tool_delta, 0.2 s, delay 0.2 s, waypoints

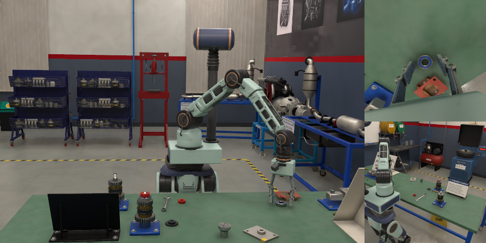R 448 603 1601, 0 100 0, -91 0 42, 71. Base. Camera 628, 0 16 99, 100 -2 0

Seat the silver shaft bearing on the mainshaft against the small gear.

R499499501499501500460 B500500500
